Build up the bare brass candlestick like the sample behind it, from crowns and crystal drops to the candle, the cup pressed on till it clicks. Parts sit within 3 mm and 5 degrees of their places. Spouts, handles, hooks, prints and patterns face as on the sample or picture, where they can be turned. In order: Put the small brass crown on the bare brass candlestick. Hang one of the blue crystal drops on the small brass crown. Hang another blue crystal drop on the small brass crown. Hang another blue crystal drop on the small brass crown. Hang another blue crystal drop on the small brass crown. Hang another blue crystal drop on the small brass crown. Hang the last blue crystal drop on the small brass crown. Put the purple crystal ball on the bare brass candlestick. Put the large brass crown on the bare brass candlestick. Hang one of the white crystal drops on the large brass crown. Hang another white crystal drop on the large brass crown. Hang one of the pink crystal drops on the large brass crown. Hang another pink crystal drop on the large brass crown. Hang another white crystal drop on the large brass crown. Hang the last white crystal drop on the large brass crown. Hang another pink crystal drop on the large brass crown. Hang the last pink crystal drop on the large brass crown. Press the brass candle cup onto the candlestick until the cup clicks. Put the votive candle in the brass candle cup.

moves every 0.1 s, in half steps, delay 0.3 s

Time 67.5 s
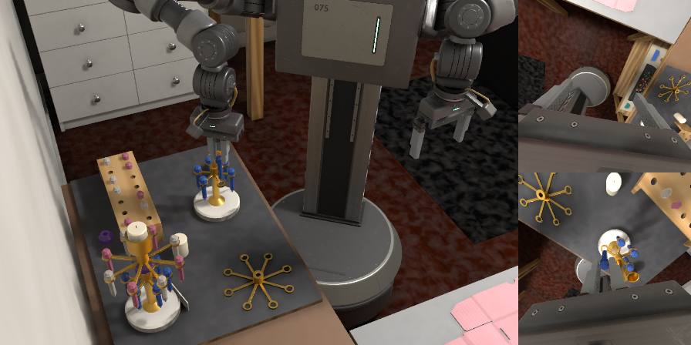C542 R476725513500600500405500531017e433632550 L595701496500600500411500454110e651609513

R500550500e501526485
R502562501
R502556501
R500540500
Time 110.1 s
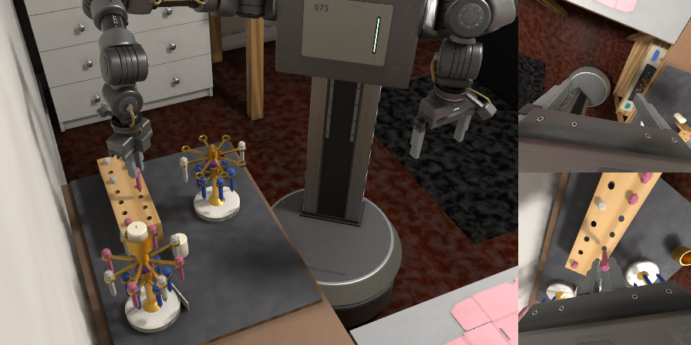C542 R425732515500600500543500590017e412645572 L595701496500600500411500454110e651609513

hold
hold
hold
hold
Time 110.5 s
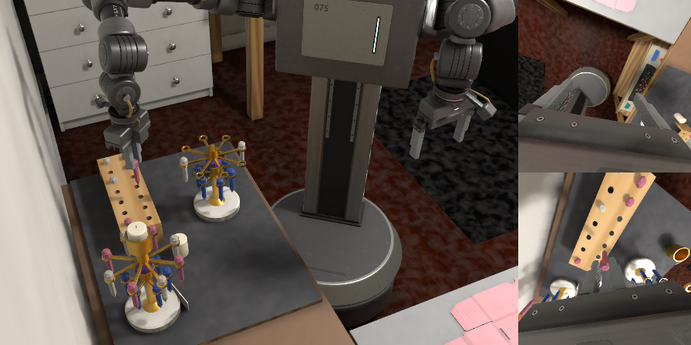C542 R425729515500600500543500590017e412643572 L595701496500600500411500454110e651609513

R502498501
R502492501 L500492500
R500478500e499480502 L500480500e499478502
R500464500e500462500 L500464500e499462502
R500450500e500450500 L500450500e499450502
R501446503e501450503 L501444503e502450505
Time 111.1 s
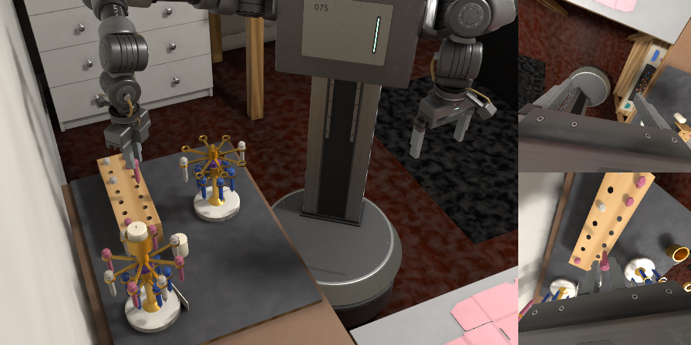C542 R425727515500600500543500590017e412642572 L595700496500600500411500454110e652608513

R500448500e499452502 L502446501e501452503
R500450500e499452502 L500450500e502452501
R500454500e500454500 L500454500e499454497
R500452500e499452502 L500452500e500452500
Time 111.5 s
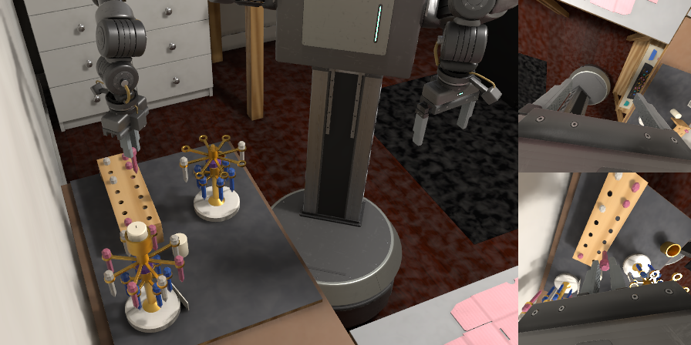C542 R425717515500600500543500590017e413632572 L595689496500600500411500454110e652598514

R500450500e500452500 L500452500e500452500
R500450500e499450502 L500452500e500452500
R502454501e500454500 L500456500e498454499
R500456500e500454500 L500456500e500454500
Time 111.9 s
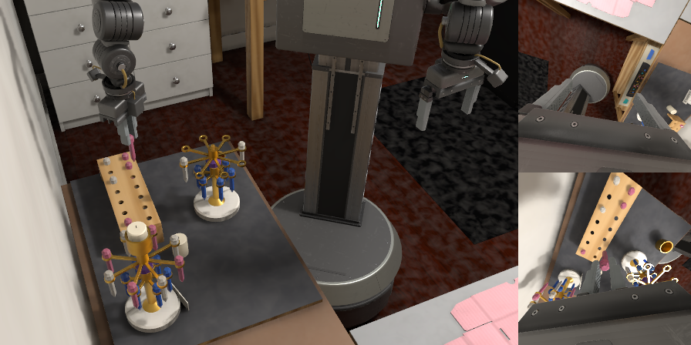C542 R425707515500600500543500590017e412623572 L595680496500600500411500454110e652588514

R500458500e500456500 L500458500e501456498
R500466500e498460499 L500466500e500460494
R502480501e498474499 L502480501e498474493
hold
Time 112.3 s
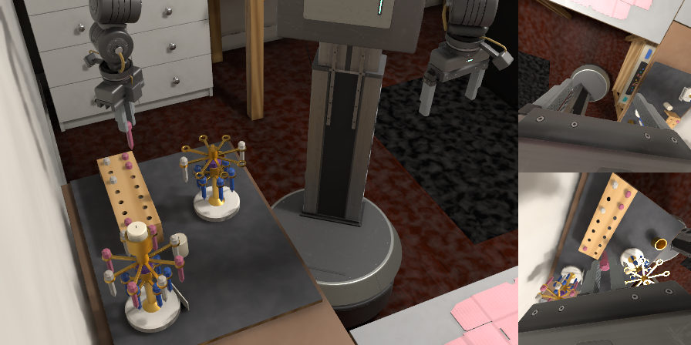C542 R425699515500600500543500590017e413613572 L595671496500600500411500454110e652579514

R500500500
hold
hold
hold
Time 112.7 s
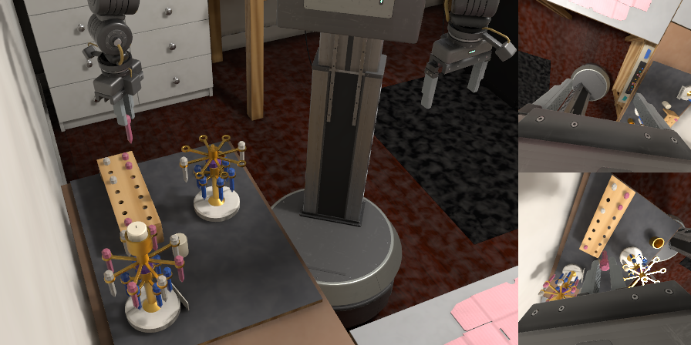C542 R425696515500600500543500590017e412610572 L595669496500600500411500454110e651576513

R511490506
R527484512
R556494528
R579512541
R595526549
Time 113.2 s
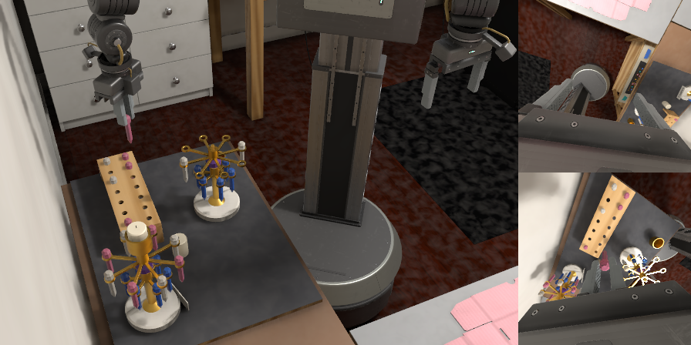C542 R426695516500600500543500590017e412610573 L595668496500600500411500454110e652576513

R601528549
R603528550e511502476
R603528550e520500465 L500500500
R605528550e523500455
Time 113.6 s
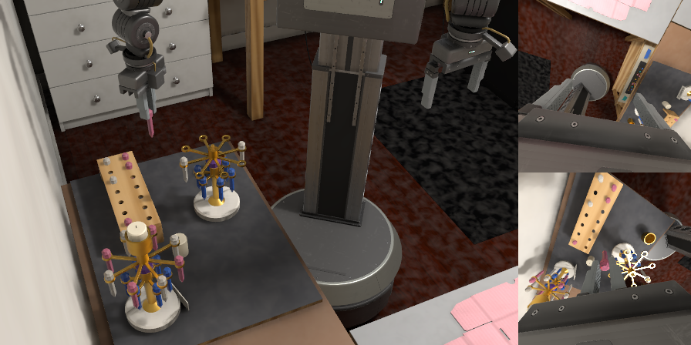C542 R441698523499600500543501590017e412611572 L595668496500600500411500454110e652576513

R605528550501500498500e532506444
R599526548e542508435
R592526545e548508430
R565528531e538514444
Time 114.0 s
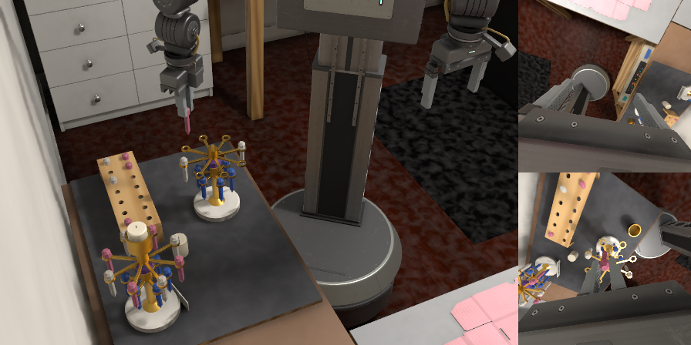C542 R461703533499600500543501590017e417611563 L595668496500600500411500454110e651576513

R538530519e525520462
R514522508
R503510503
hold
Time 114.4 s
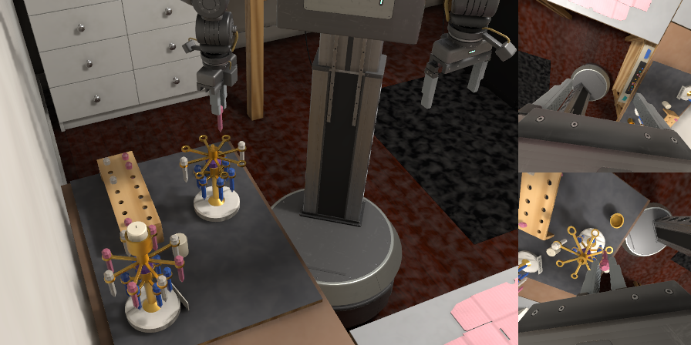C542 R477709540500600500543500590017e425614552 L595668496500600500411500454110e651576513

hold
hold
hold
hold
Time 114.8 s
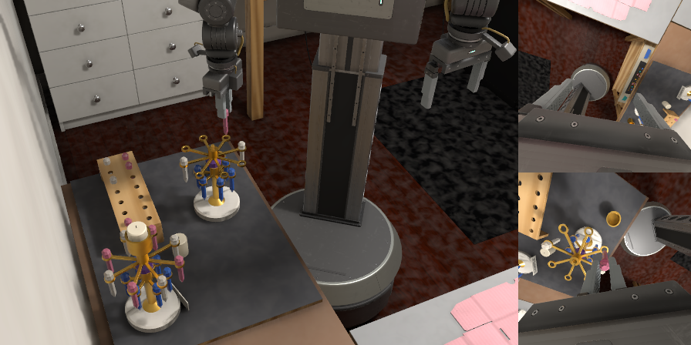C542 R478711541500600500543500590017e425615551 L595668496500600500411500454110e652576513

hold
R500512500
R500524500
R500534500 L500500500
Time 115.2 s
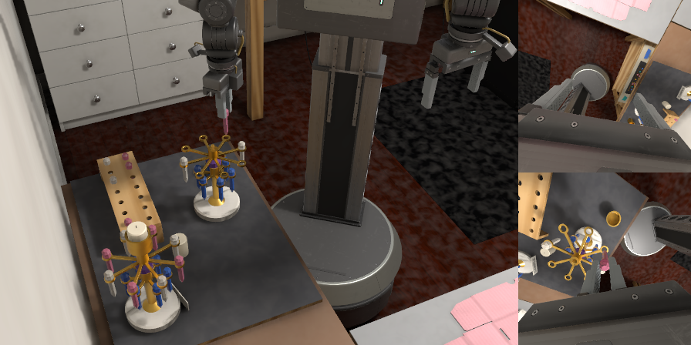C542 R478711541500600500543500590017e425615551 L595668496500600500411500454110e652576513

R501538498
R501550498
R500560500
R500554500
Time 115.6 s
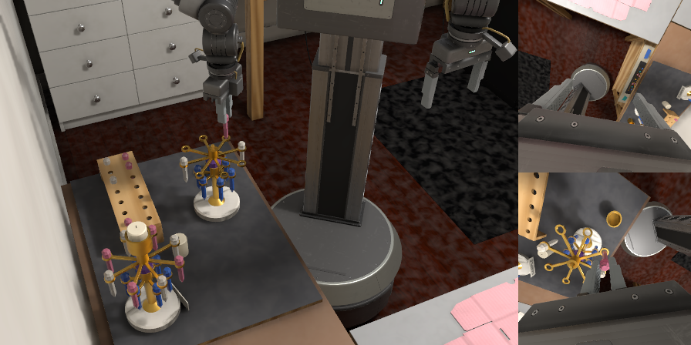C542 R478717541500600500543500590017e425620549 L595668496500600500411500454110e652576513

R499538502
R500520500
R500510500500500500510
hold
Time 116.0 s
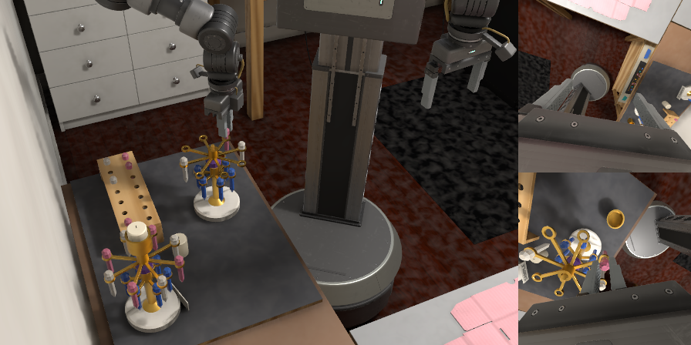C542 R478727540500600500543500590017e425630548 L595668496500600500411500454110e651576513

R500500500
hold
hold
hold
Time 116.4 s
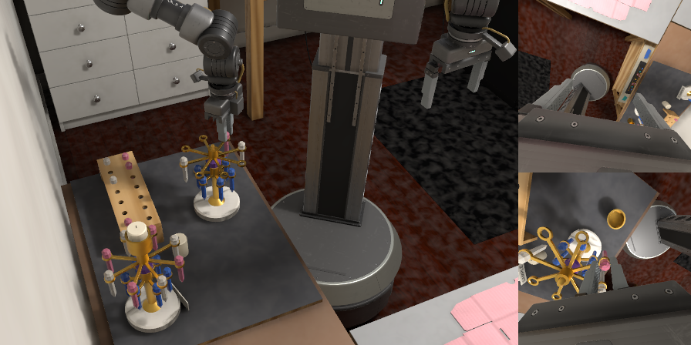C542 R478728541500600500543500590027e425631548 L595668496500600500411500454110e651576513

R500480500
R496460499500500500503e497460507
R479444488500502500500e484444524
R455448477500504500500
R427474462500506500500
